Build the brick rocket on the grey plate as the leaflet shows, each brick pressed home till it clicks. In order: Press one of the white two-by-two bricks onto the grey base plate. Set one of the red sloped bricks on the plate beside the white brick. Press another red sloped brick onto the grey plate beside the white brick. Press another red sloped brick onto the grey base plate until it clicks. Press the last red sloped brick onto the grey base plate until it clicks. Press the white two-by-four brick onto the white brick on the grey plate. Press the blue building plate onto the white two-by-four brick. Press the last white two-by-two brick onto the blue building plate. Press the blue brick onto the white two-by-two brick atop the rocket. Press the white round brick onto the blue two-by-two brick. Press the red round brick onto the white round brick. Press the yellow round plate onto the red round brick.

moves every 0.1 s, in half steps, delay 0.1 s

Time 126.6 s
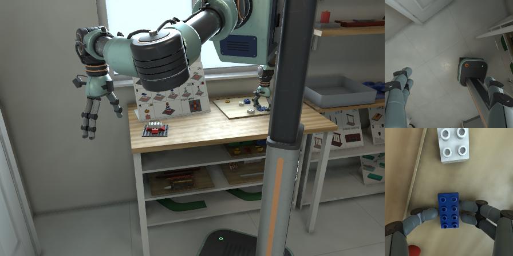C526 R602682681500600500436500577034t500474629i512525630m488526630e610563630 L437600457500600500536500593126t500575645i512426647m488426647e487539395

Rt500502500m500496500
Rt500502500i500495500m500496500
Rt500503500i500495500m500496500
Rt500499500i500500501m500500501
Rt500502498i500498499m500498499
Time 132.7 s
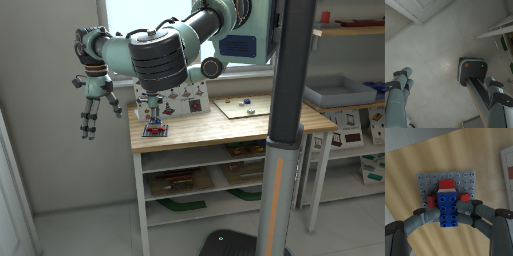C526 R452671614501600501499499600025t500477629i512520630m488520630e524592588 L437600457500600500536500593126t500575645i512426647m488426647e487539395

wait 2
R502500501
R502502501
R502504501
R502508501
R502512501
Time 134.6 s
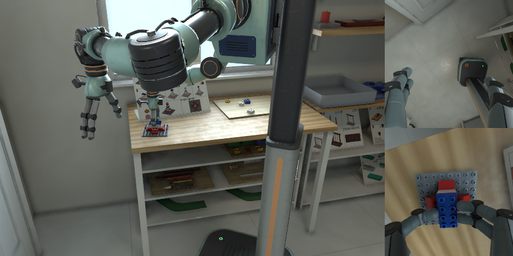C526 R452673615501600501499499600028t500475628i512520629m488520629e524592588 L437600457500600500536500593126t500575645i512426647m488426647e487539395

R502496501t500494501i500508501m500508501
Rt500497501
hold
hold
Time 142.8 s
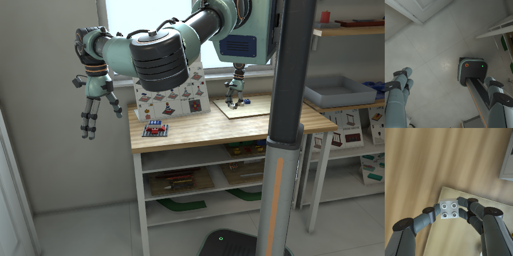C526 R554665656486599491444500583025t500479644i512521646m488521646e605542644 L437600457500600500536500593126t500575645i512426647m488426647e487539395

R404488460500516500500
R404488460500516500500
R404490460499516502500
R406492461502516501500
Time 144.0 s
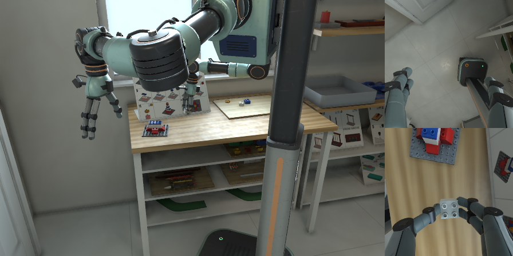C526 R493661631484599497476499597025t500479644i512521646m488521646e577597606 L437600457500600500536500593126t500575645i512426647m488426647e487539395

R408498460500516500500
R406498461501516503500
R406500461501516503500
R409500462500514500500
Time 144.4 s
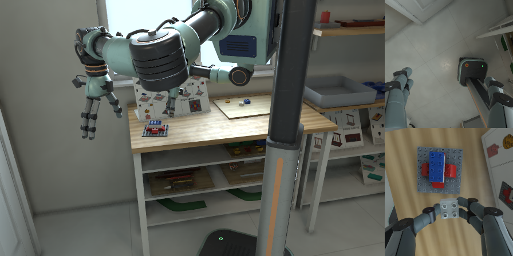C526 R472661622483599498488500599025t500479644i512521646m488521646e556602593 L437600457500600500536500593126t500575645i512426647m488426647e487539395

R417502465499514502500
R439506473501510503500
R463510484499506502500
R485504494
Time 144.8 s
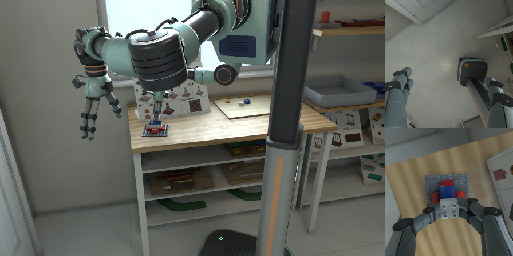C526 R454662615483599500498499600025t500479644i512521646m488521646e539599586 L437600457500600500536500593126t500575645i512426647m488426647e487539395

R498500499
R502498501502500501500
Rt500531484i500473488m500473488
hold
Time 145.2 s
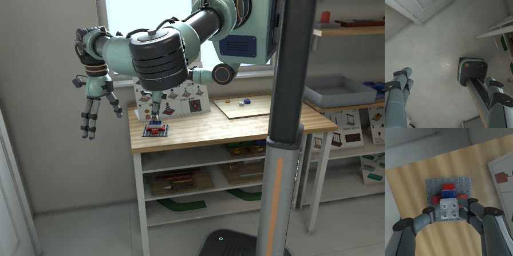C526 R452663614482598501499499600025t500479644i512521646m488521646e536598586 L437600457500600500536500593126t500575645i512426647m488426647e487539395

hold
hold
R505500504
hold
hold
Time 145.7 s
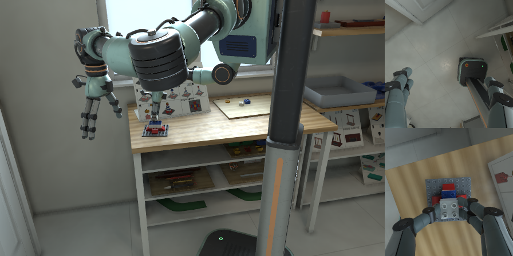C526 R452663614482598501499499600025t500479644i512521646m488521646e536598586 L437600457500600500536500593126t500575645i512426647m488426647e487539395

hold
R503504499503502499500
R503510497503502497500
R503510499
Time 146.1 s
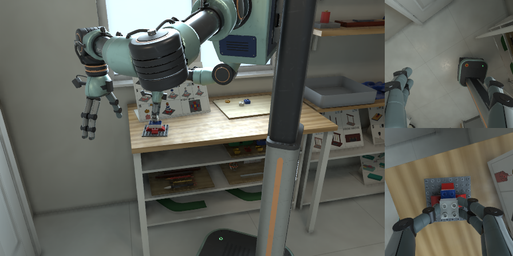C526 R452664614483599502500498600025t500479644i512521646m488521646e536598585 L437600457500600500536500593126t500575645i512426647m488426647e487539395

R502510501
hold
hold
hold
R504504501
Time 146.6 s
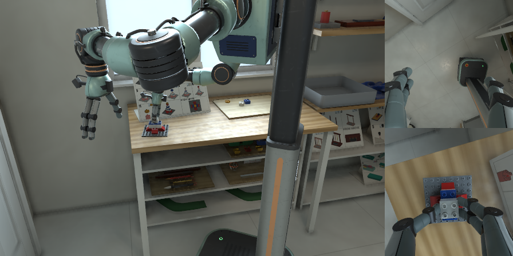C526 R452666614484599502500498600025t500479644i512521646m488521646e536598585 L437600457500600500536500593126t500575645i512426647m488426647e487539395

R504506501
R502512501
R502516501
R502518501500500500500
R502518501
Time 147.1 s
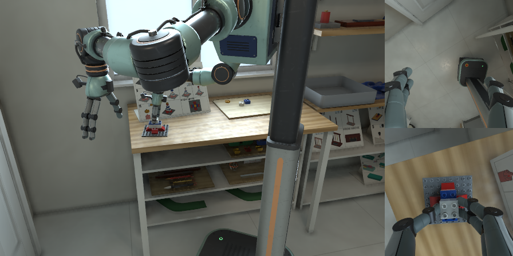C526 R452666614484599503500497600025t500479644i512521646m488521646e535598585 L437600456500600500536500593126t500575645i512426647m488426647e487539395

hold
Rt500532483i500474489m500474489
hold
hold
R504508501t500517494i500486496m500486496
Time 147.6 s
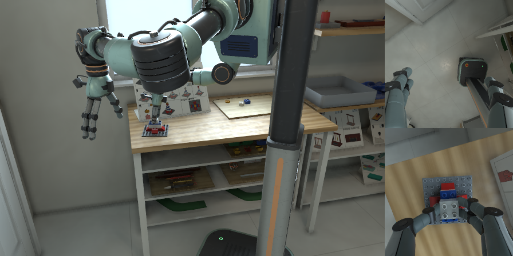C526 R452667614483598503500497600025t500479644i512521646m488521646e535598585 L438600456500600500536500593126t500575645i512426647m488426647e487539395

R504498501t500500501i500499500m500499500
R502498501t500498500i500501500m500501500
R502498501t500498500i500502500m500502500
Rt500497499i500503500m500503500
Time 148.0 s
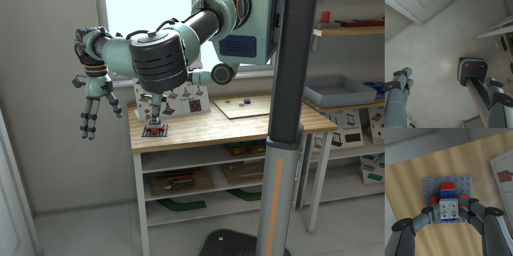C526 R452666614484599503500497600029t500477645i512523646m488523646e536598585 L437600457500600500536500593126t500575645i512426647m488426647e487539395

Rt500493500i500508500m500508500
Rt500492500i500507500m500507500
Rt500495501
R502494501t500500501i500499500m500499500
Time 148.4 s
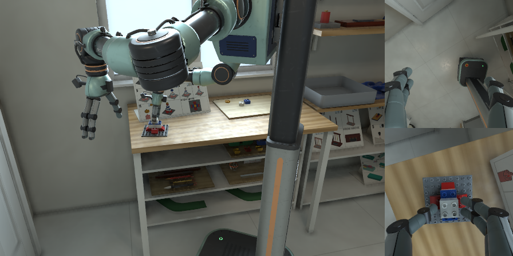C526 R452666614484599503500497600043t500470645i512530646m488530647e536598585 L437600457500600500536500593126t500575645i512426647m488426647e487539395

R502476501i500498500m500498500
R507460505
R533458521502506501500
R562464540504512501500
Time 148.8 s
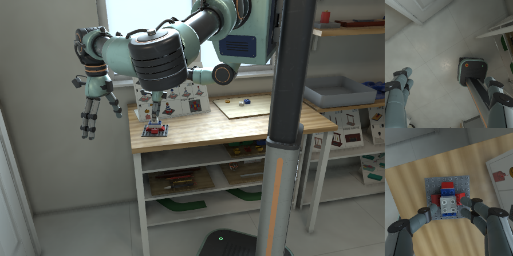C526 R453661615483599503500497600041t500470646i512529646m488529647e537598585 L437600457500600500536500593126t500575645i512426647m488426647e487539395

R582480554508520503500
R589492560513524505500
R592498562518526509500
R590500561520526509500
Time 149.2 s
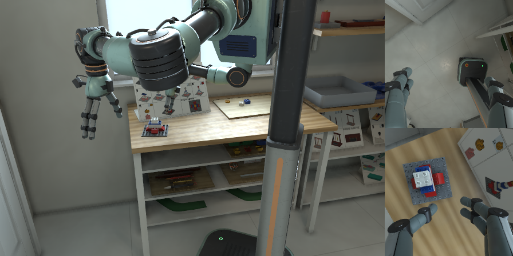C526 R471657627482597513516490598041t500471646i512528646m488528647e553602589 L437600457500600500536500593126t500575645i512426647m488426647e487539395

R591500559521526512500
R591500559520526514500
R592502562519526513500
R592504562515526512500
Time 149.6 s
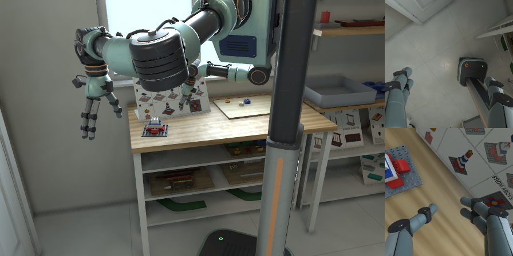C526 R490657640477592532537478590041t500471646i512528646m488528647e576601595 L437600457500600500536500593126t500575645i512426647m488426647e487539395

R592504562508524512500
R590502561504524512500
R592502562501524509500
R592504562499524508500
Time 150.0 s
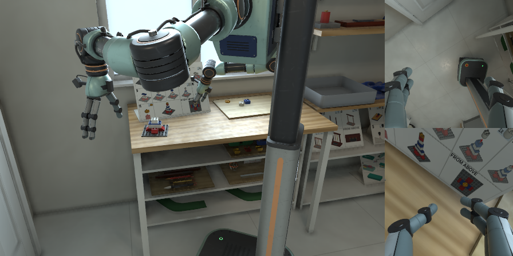C526 R510657654476588541555477580041t500471646i512528646m488528647e597590608 L437600457500600500536500593126t500575645i512426647m488426647e487539395

R590504561497524509500
R592504562495524509500
R592504564493522506500
R592506564492522505500
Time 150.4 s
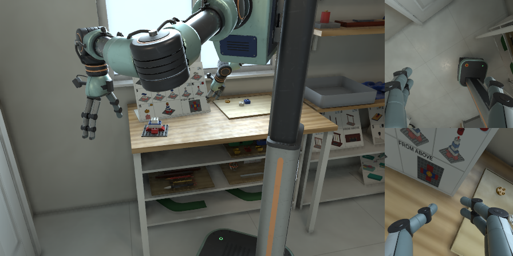C526 R529659668478588543569483570041t500471646i512528646m488528647e608569626 L437600457500600500536500593126t500575645i512426647m488426647e487539395

R592506564486524503500
R589506560480524501500
R580504555479520499500
R575504551480518497500
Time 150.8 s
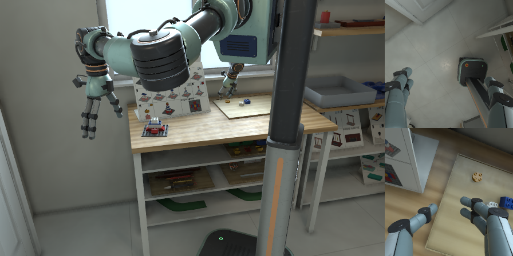C526 R547660680482591537579491560041t500471646i512528646m488528647e607547641 L437600457500600500536500593126t500575645i512426647m488426647e487539395

R567504548482518498500
R566504548484518496500
R564506545484516496500
R572510548484518496500
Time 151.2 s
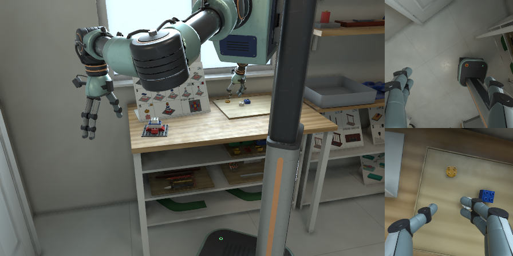C526 R564662693489596525588497548041t500471646i512528646m488528647e603541645 L437600457500600500536500593126t500575645i512426647m488426647e487539395

R580512555486522497500
R579518553488522498500
R567526544494518500500
R544522525498512499500
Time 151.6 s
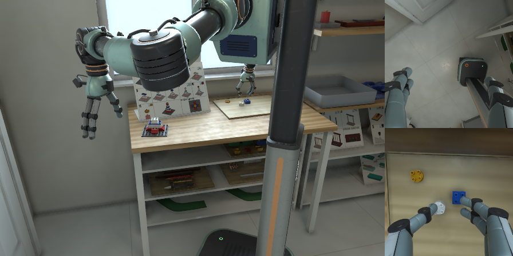C526 R578665703494598517593500536041t500471646i512528646m488528647e604552641 L437600457500600500536500593126t500575645i512426647m488426647e487539395

R521510508
hold
R500498500
hold
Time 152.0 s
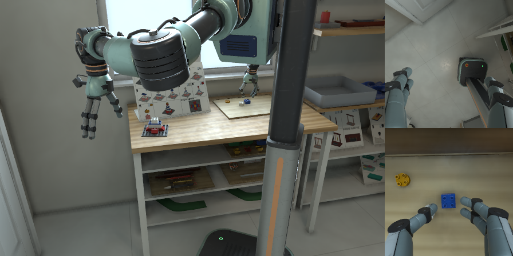C526 R584668707495599516595500531041t500471646i512528646m488528647e602559638 L437600457500600500536500593126t500575645i512426647m488426647e487539395

hold
R501510503502502501500
R498530506
R497540503
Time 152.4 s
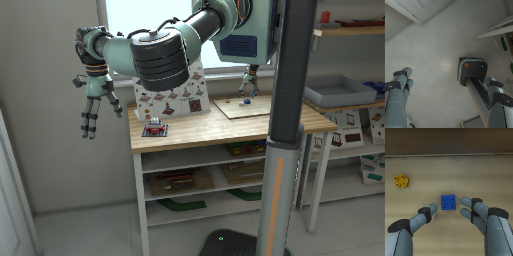C526 R584670707495598517595500530041t500471646i512528646m488528647e601560638 L437600457500600500536500593126t500575645i512426647m488426647e487539395

R498536499500502500500
R501524498
hold
hold
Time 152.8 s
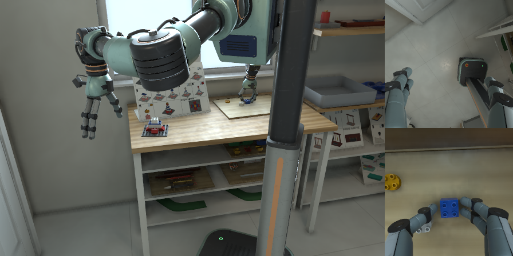C526 R583677707495599516596500529041t500471646i512528646m488528647e593570636 L437600457500600500536500593126t500575645i512426647m488426647e487539395

R503498499
Rt500501500
Rt500505500i500495500m500495500
Rt500505500
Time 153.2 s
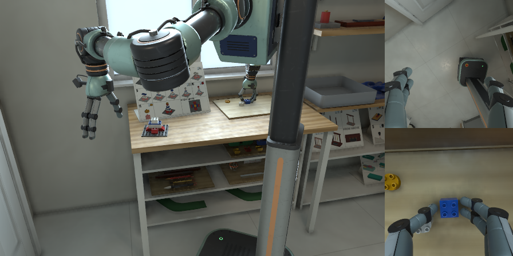C526 R583677708495598517596500529040t500471646i512528646m488528647e593570636 L437600457500600500536500593126t500575645i512426647m488426647e487539395

Rt500505500i500495500m500495500
Rt500505500i500495500m500495500
Rt500505500i500495500m500495500
Rt500501500i500499500m500499500
Rt500515494i500490496m500490496
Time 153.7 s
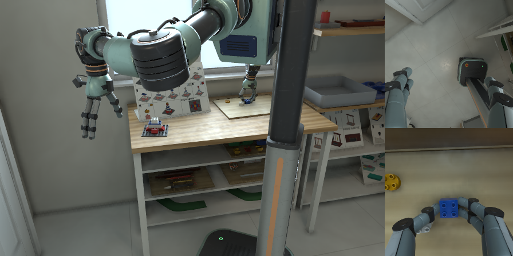C526 R583677708495598517596500529029t500477646i512522647m488522647e593570636 L437600457500600500536500593126t500575645i512426647m488426647e487539395

Rt500527487i500480492m500480492
Rt500534482i500474489m500474489
Rt500532483
Rt500532483i500474489m500474489
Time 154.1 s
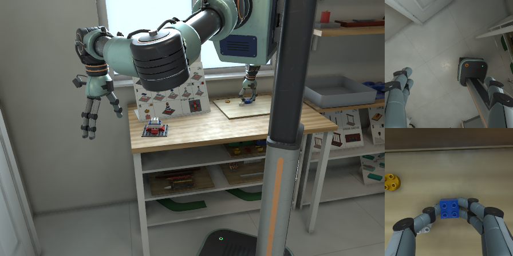C526 R583677708495598517596500529025t500479645i512522646m488522646e593570636 L437600457500600500536500593126t500575645i512426647m488426647e487539395

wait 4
R501498498
hold
R501498498
hold
hold
R493474495500498500500
R483452487502496501500
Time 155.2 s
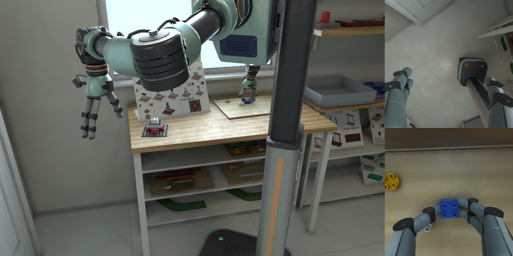C526 R583677707495598517596500529025t500480644i512522646m488522646e594570636 L437600457500600500536500593126t500575645i512426647m488426647e487539395

R462452471506488502500
R443460453508482503500
R436468449511482504500
R437478451515484506500
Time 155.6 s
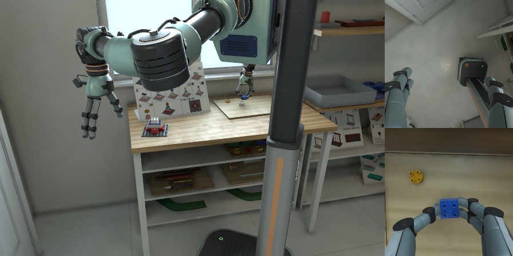C526 R575668702493598520593499537025t500480644i512522646m488522646e605555639 L438600457500600500536500593126t500575645i512426647m488426647e487539395

R437484451517484506500
R443486453517486506500
R449488460517488506500
R452488463519488507500
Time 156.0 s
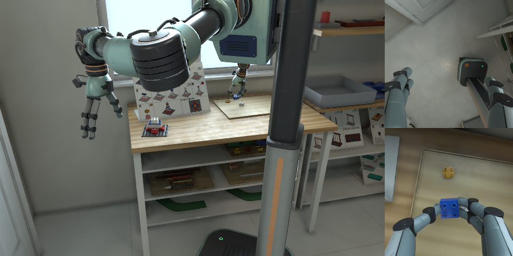C526 R562664692487594531588497547025t500480644i512522646m488522646e606545642 L437600457500600500536500593126t500575645i512426647m488426647e487539395

R446490456521486508500
R436490449525482507500
R426488445528482504500
R418488440529480502500
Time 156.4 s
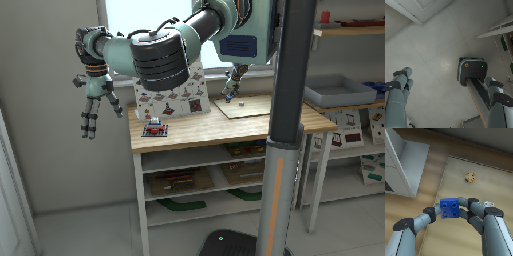C526 R549662682478587543582493556025t500480644i512522646m488522646e609550638 L437600457500600500536500593126t500575645i512426647m488426647e487539395

R414488438525480501500
R416488439518480496500
R416490439512480492500
R414492438508478490500
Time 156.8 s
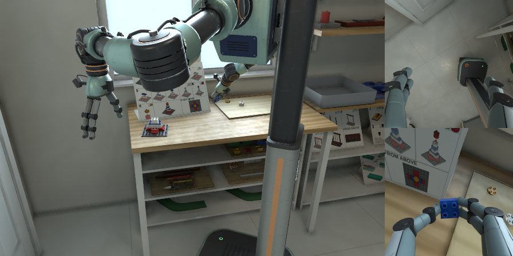C526 R530659669471579555573482565025t500480644i512522646m488522646e612570622 L437600457500600500536500593126t500575645i512426647m488426647e487539395

R414492438505478491500
R418494440503480491500
R416494439502478488500
R416494439499478487500t500531485i500473489m500473489
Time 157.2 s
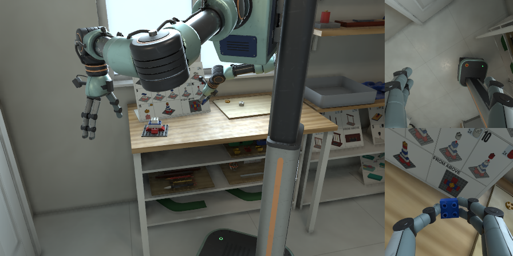C526 R514658657469578554562474574025t500480644i512522646m488522646e603588605 L437600457500600500536500593126t500575645i512426647m488426647e487539395

R415494441493478485500
R415494441487476483500
R420494445481476482500
R423494448477476483500
